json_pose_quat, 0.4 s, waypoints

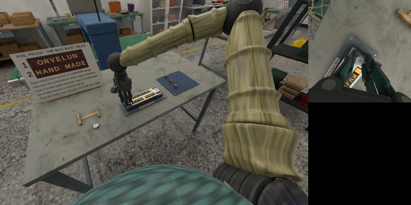R 640 -48 66, 0 1 -100, 87 50 1, 23. Base. Camera 126 -29 543, 65 -25 -72, -36 -93 0
{"arm": {"position": [0.640, -0.048, 0.066], "rotation": [0.001, -0.500, -0.866, -0.004], "gripper": 0.023}, "base": [0.000, 0.000, 0.000]}

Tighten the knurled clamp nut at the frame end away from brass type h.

{"arm": {"rotation": [0.003, -0.813, -0.582, 0.001], "gripper": 0.000}}
